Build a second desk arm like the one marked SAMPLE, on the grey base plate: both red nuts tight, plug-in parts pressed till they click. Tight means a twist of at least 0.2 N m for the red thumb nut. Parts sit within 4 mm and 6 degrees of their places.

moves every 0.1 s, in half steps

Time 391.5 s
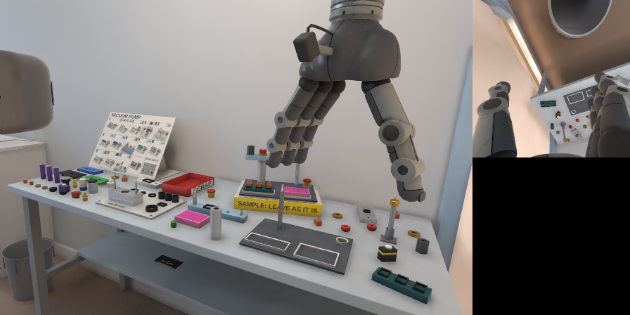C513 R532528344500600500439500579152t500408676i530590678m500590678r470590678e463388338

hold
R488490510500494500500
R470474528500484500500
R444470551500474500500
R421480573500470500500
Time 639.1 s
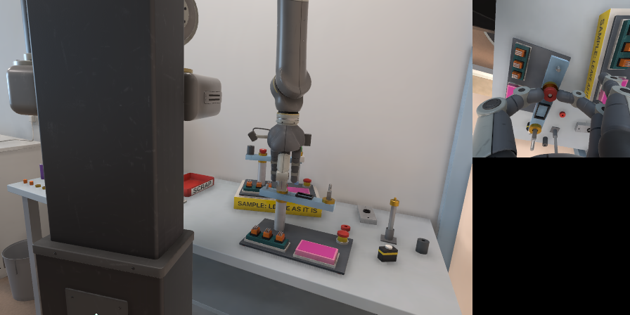C513 R532568445500600502521498598020t500476657i530596676m500519659r470598675e518402435

R502500502500612500500
R502500500500612498500
R502500500500610498500
R500500500500596500500
R500500500500576500500t500505498m500495498
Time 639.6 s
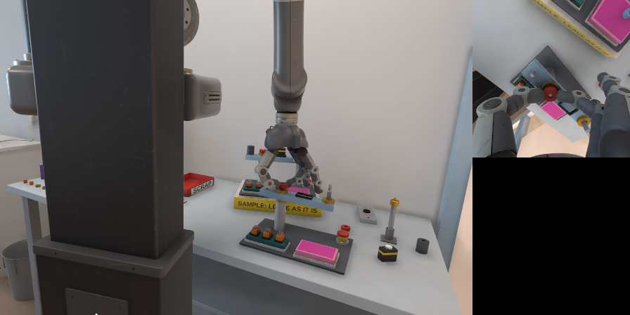C513 R533568445502600500597497525020t500476657i530594676m500519659r470595677e515402439

R500500500500540500500t500502499m500498499
R500500500500502500500t500499500m500501500
R500500500500466500500t500497500m500501500
R500500500500434500500t500496500m500502500
R498500502500410500500
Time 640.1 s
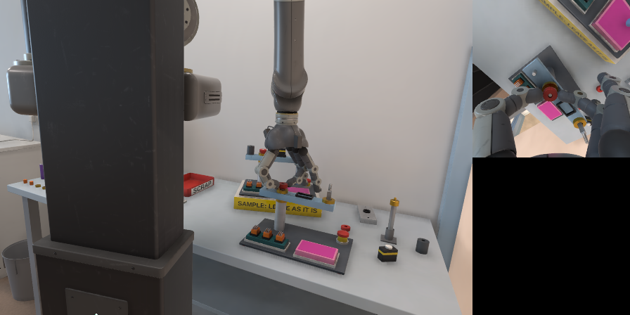C513 R532568445502600501587497548026t500473658i530594676m500522659r470595677e515402439

R498500502500396500500
R500500500500392500500
R498500500500392500500t500501500i500513494m500502500r500513493
R498500500500392500500i500520489m500502501r500517491
R498500500498392500500i500518489r500517490
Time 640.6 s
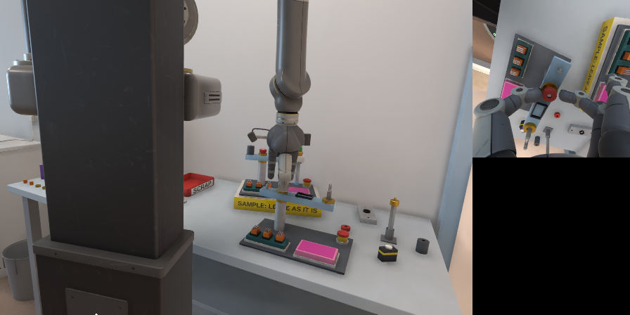C513 R532568446500600503500497600028t500472657i530609669m500524659r470608670e518402434

R498500500498392500500i500512492r500513491
R498500500500392502500t500505500i500514489m500496500r500515488e506502489
R500500498500392502500t500501500m500495500
R500500500500386500500i500507494
R500500502500404500500m500495500
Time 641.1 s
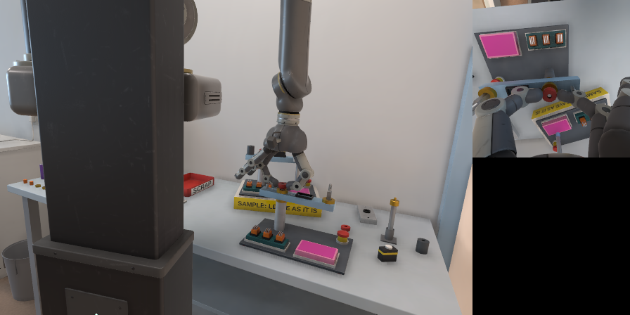C513 R531568445498600501418497557024t500473658i530624658m500520660r470624658e520402431

R500500502500426500500t500501499m500499499
R500500502500460500500t500504499i500496503m500495498r500496504
R500500502500492500500t500507497i500493506m500492495r500493506
Ri500493506m500491495
Rt500508497i500492506m500490495r500492506
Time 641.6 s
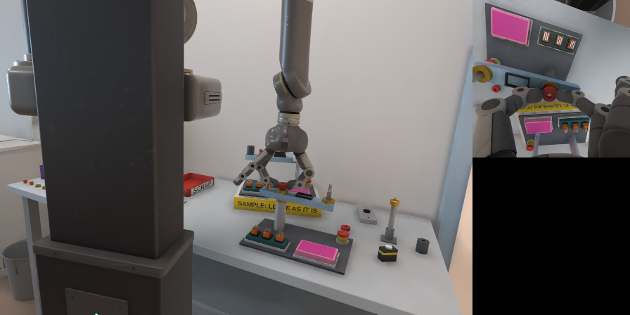C513 R531568445497600501403497526021t500474657i530619662m500518659r470619662e521402429

Ri500492506m500491496r500492506
Ri500492506r500492506
R500500502500508500500i500492505r500492505
R498500502500536500500i500492505r500492505
R499500504500568500500i500492505r500492505
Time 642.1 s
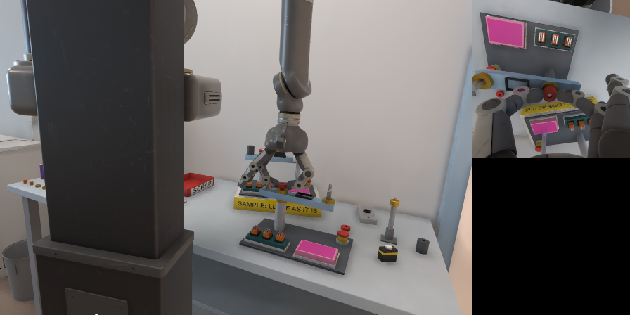C513 R531568445498600501410497543020t500475657i530606671m500518659r470606671e521402430

R501500504500592500500i500492505r500492505
R501500504500606500500
R501500504500612500500
R501500504500612500500
R502500502500610500500
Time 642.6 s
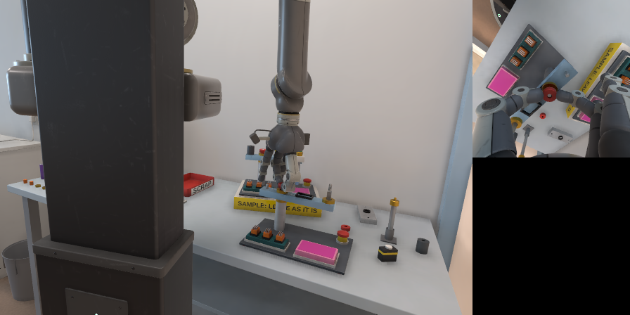C513 R532569446500600503490497599020t500475657i530599675m500518659r470599675e519402433

R502500502500610500500
R502500500498612500500
R502500500498610500500
R502500500500608500500
R500500498500606498500
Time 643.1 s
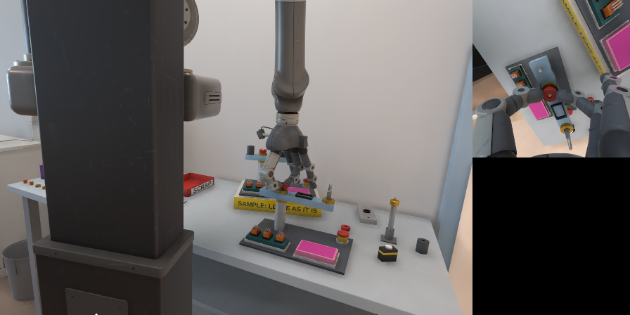C513 R533569445502600501583498556020t500475657i530599675m500518659r470599675e516402438

R500500498500594498500
R500500500500574500500t500505498i500500499m500493497
R500500498500540500500t500502499i500500499m500497499
R498500500500504500500t500499500i500501500m500501500
R498498500500464500500t500497500i500501500m500502500
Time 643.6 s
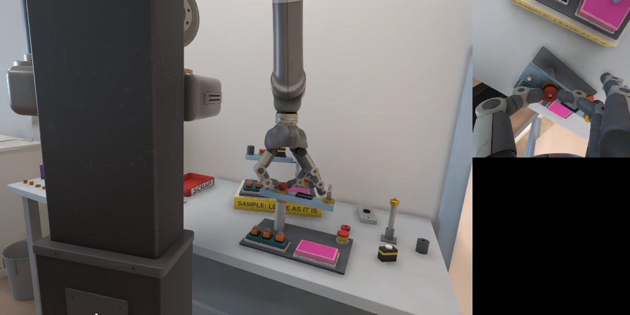C513 R533568445503600500598497519023t500474657i530600674m500520660r470599675e514402441

R498500500500434500500t500496500m500502500
R498500502500410500500m500502499
R498500502500396500500
R500500500500392500500t500501500i500505498m500502500r500505497
R500500500500390500500i500515491m500502501r500514491
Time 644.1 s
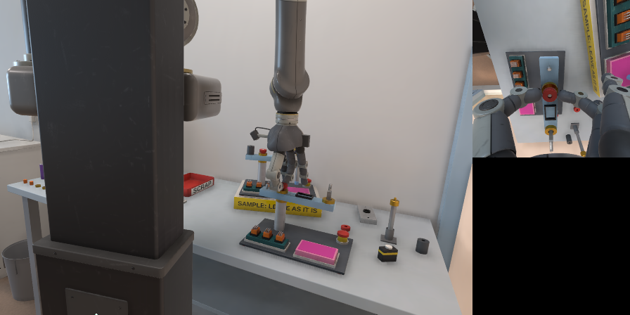C513 R532568446502600502552497586028t500471657i530601674m500523659r470600675e517402436

R498500500500392500500m500502501r500515491
R498500500498392500500i500509493r500515490
R498500500498392500500t500501501i500505496r500510492
R498500500500392502500t500505501i500512490m500496500r500510491
R500500500500392502500t500501500m500495500
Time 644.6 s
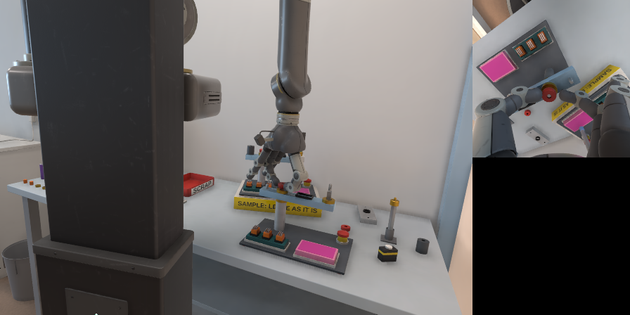C513 R531568445498600502440497580026t500473658i530616664m500523660r470618663e519402432

R502500500500394500500m500495500
R500500502500408500500m500495500e504500497
R498500502500426500500t500502499m500498499r500505495
R498500500500460500500t500505498i500499500m500496497r500503498
R500500498500496500500t500507497i500495504m500493495r500498501
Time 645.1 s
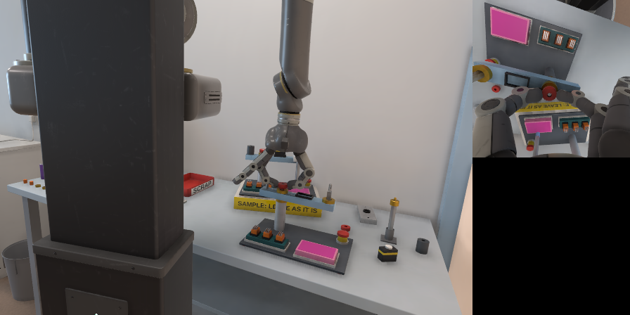C513 R531568445497600501404497527021t500474658i530620661m500518659r470620661e521402430

R500500500500536500500i500492506m500494497r500494504
R498500502500566500500t500504498i500493505m500495498r500492506
R498498502500588500500t500505498i500496503m500494497r500492506
R500498502500604500500i500499501m500493497r500492505
R500500500500610500500t500506498r500492505
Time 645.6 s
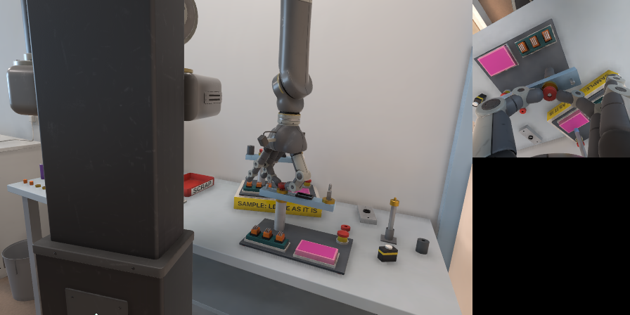C513 R532569446498600502441497580020t500474657i530608670m500518659r470610668e520402432

R500500500500610500500t500508497m500491496r500492505
R500500500500610500500m500491497r500492505
R500500500500610500500i500499500r500493504
R500498500500610500500r500496502
R500500500498610500500
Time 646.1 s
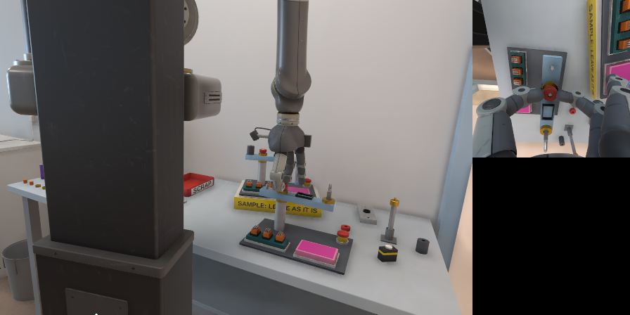C513 R533569445501600502552497585019t500475657i530607670m500518660r470599675e518402435

R498500500498610500500i500495503m500490495r500498500
R498500500500608498500i500493504r500498501
R500500500500594498500
R498500500500574500500t500505498i500498501m500492497r500498501
R498500502500542500500t500502499i500502499m500497499r500499500
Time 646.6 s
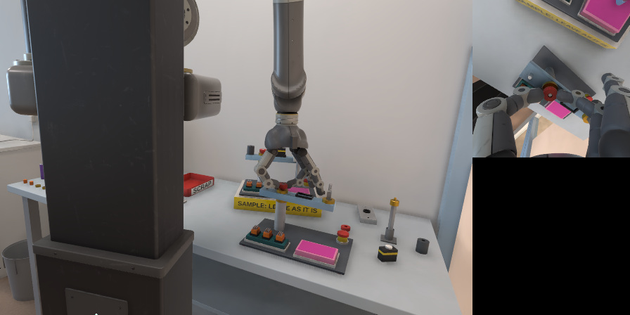C513 R533569445503600500598497519019t500476657i530601674m500518659r470597676e515402440

R498500502500504500500t500499500i500504498m500501500r500501499
R498500502500466500500t500498500m500502500
R499500504500434500500t500496500m500503500
R498500502500410500500t500496500
R498500500500396500500m500502500
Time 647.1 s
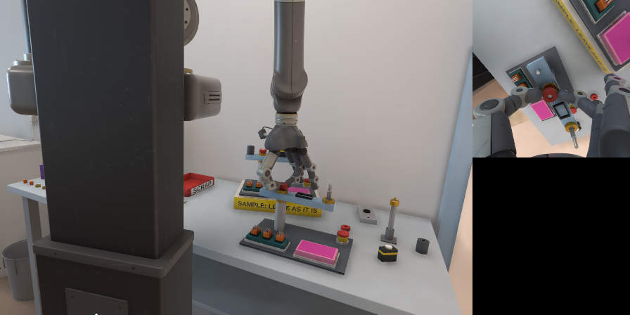C513 R532569446502600502576497565027t500472657i530605672m500522660r470598675e516402438

R500500500500392500500i500502499m500502500r500502499
R500500502500392500500t500501500i500510493m500502500r500513493
R498500500500392500500i500512492m500502500r500517490
R498500500498392500500i500511492r500516490
R498500498498392500500i500510492r500513491
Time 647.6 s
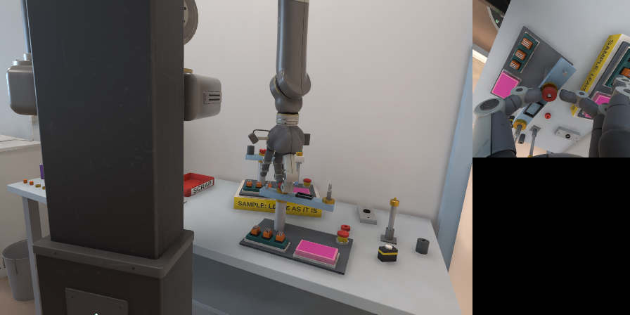C513 R532569446500600502490498599029t500472657i530616664m500525660r470613666e518402434

R498500500500392502500t500505500i500509492m500496500r500512491
R500498500500392502500t500508501m500493500
R500498500500394500500t500502500i500502498m500497499r500503497
R500500502500406500500t500503498i500494505m500496497r500498502e502502498
R498502502500426500500t500505496i500493506m500493495r500494505
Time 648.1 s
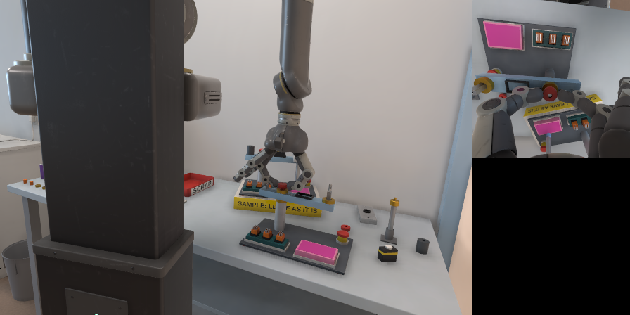C513 R532569445497600501407497537022t500474658i530621660m500520659r470621661e521402430

R498502502500462500500i500492506r500492507
Rt500507497i500492506m500493497r500491507
Rt500507498i500492506m500493498r500492506
Ri500492505
Ri500492505r500497502
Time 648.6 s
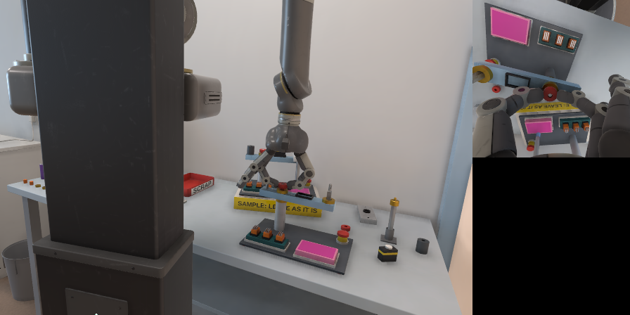C513 R532569445497600501404497526020t500475658i530609669m500519659r470610669e521403429

Rt500507497i500492505r500498501
R496500503500508500500i500492505
R496500503500536500500i500492505
R496500503500566500500
R498500502498590500500
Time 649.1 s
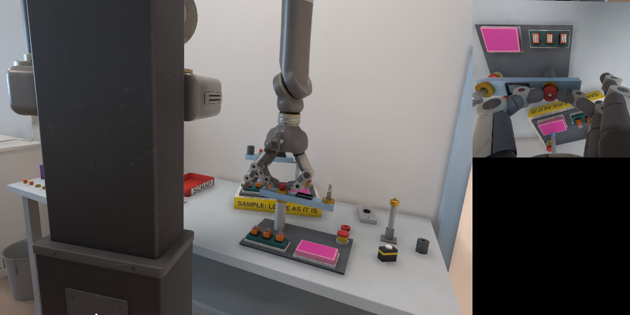C513 R532569445498600502418497557020t500475658i530598675m500519659r470603673e521402430

R499500504498606500500
R499500504500612498500i500500499
R499500504500614498500
R500500502500614500500
R500500502500614500500i500497501
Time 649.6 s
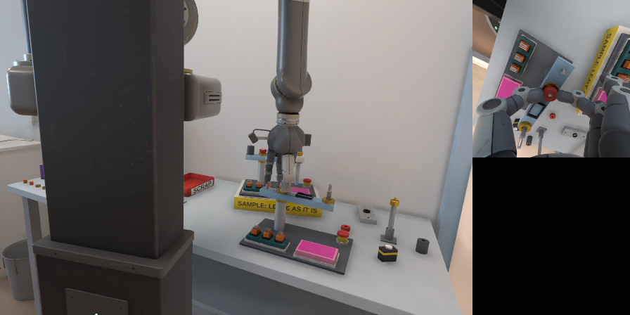C513 R532569445500600503510497599020t500475658i530598675m500519659r470603673e518402434

R500500502500614500500
R500500502500612500500
R500500500500612500500
R500500500500612498500
R500500500500598498500
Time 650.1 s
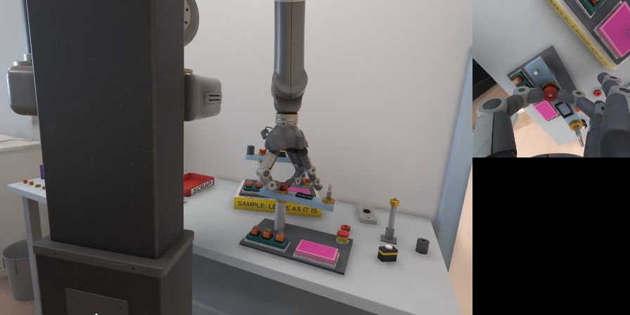C513 R533569445503600501592497540020t500476657i530595676m500519659r470603673e516402438

R500500500500578500500t500505498m500494498r500503498
R500500500500544500500t500502499m500498499r500501499
R500500502500508500500t500499500m500501500r500501500
R500500502500468500500t500497500m500502500
R500500502500436500500t500496500m500502500
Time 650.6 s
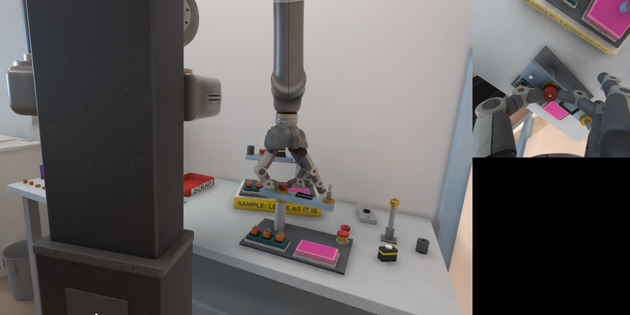C513 R533569445503600501595497532024t500474658i530595676m500521659r470603674e515402439

R498500502498412500500m500502500r500501499
R498500500498396500500i500504498m500502500r500502499
R498500500500392500500r500503498
R498500500500392502500t500501500i500514492r500511493
R498500500500392502500i500517490m500501500r500513491
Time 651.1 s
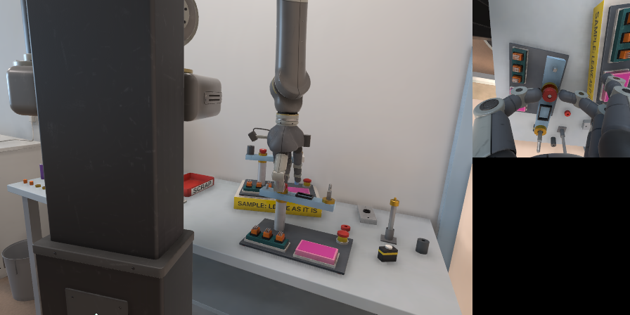C513 R532569446500600502522498598028t500472657i530603672m500523659r470608671e517402435

R498500500500392500500i500516490r500511492
R500500500500392500500i500511493r500507495
R500500500500392500500i500513490m500497501r500510492
R500500500500392500500
R498500500500394500500t500503499i500505496m500497499r500505496
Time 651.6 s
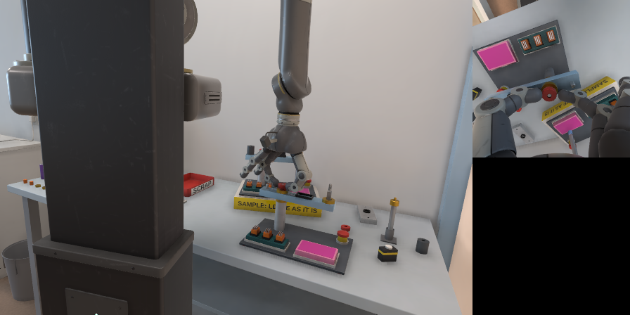C513 R531569445498600502425497566026t500472658i530623658m500522660r470623658e520402431

R498500498500406500500t500505498i500495504m500495497r500497502e505500495
R498500498500426500500t500507497i500492506m500492495r500493506
R500500502500462500500i500492506r500490508
R498500502498498500500t500508498i500492506m500493498r500493505
R498498502500536500500i500492505r500495504
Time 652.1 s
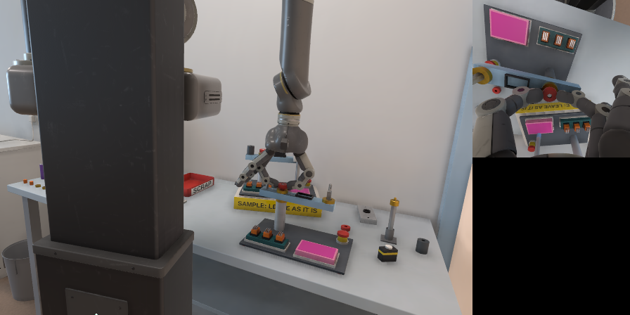C513 R531569445497600501404497528020t500474657i530615664m500518658r470611668e521403430

R499498504500566500500i500492505r500498502
R498500502500590500500i500492505m500493497
R499500504500608500500t500507497i500493504r500499500
R501500504500614500500i500493504
R500500502498614500500i500493504
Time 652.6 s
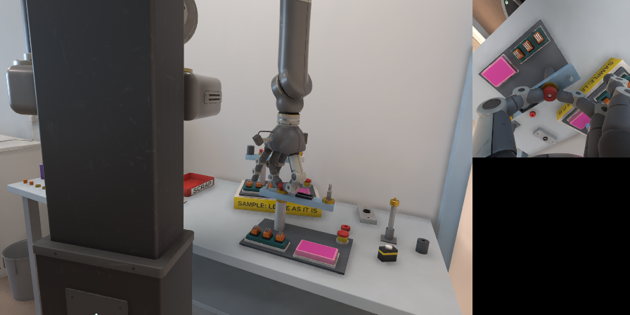C513 R532569445499600503468497595020t500475658i530602672m500518659r470603673e520402432

R500500502498612500500
R500500502500612498500i500494503r500505497
R500500502500612498500
R500500500500614500500
R502500500500614500500
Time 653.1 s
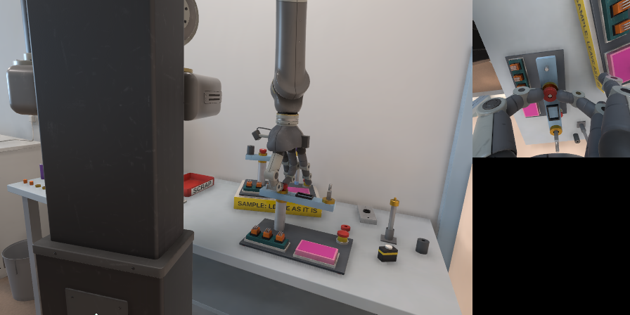C513 R532569445502600502569498573020t500475658i530596675m500519659r470607671e517402437

R500500500500610500500
R500500500500596498500
R500500500500576498500t500505498m500494498
R500500500500542500500t500502499m500498499
R500500500500506500500t500499500m500501500
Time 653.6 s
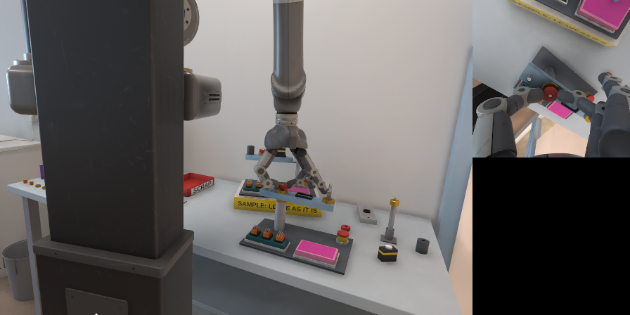C513 R533569445503600500599497515021t500475658i530596675m500520659r470608671e515402440

R498500500500468500500t500497500m500502500
R498500502500436500500t500496500m500502500
R500500502500412500500t500497500
R500500500500396500500
R498500500500390500500m500501500
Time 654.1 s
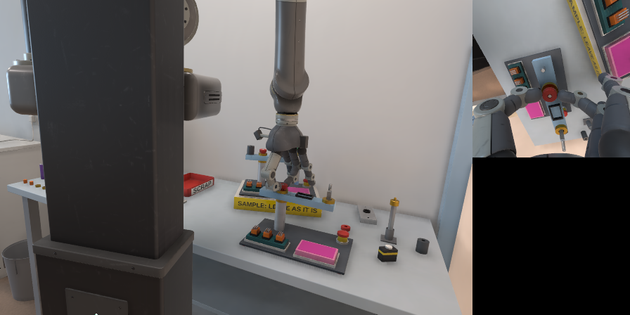C513 R532569446502600502560497580027t500472658i530596675m500522659r470608671e517402437

R498500500500392500500t500501500i500510495m500502500r500505496
R498500500498392500500i500516491r500507495
R498500500498392500500i500517490m500502501
R498500500500392500500i500513492
R500500498500392502500t500501500i500516489m500497501r500514489
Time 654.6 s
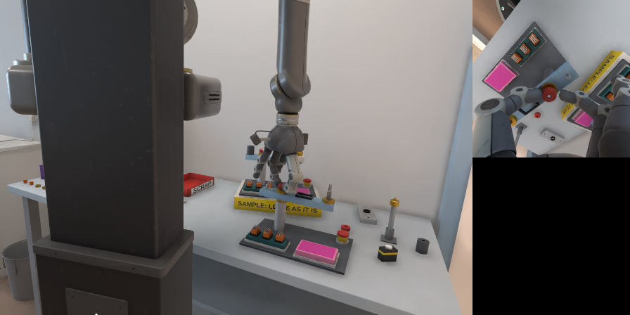C513 R531569446499600502459498591029t500472658i530615665m500524660r470613667e519402433

R500500500500392500500
R500500502500394500500t500503499i500506495m500497499r500509492e503502495
R498500498498408500500t500505498i500495504m500495497r500501499
R498500498500424500500t500507497i500493506m500492495r500495504
R498500500500460500500i500492506r500493506
